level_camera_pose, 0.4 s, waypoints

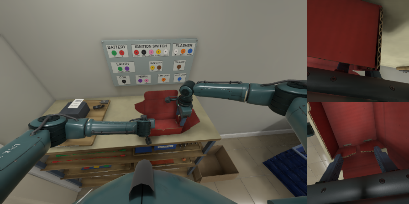R 155 479 398, 0 100 1, -9 -1 100, 69. L -54 516 405, -6 70 71, -100 0 -8, 27. Base. Camera 553, 0 66 75, 100 0 0
R539620349500600501491499600069 L487629351494570571400500492027 B500500500

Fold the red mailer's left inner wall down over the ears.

R540622349500600501491499600069 L486629352493570571400499491000
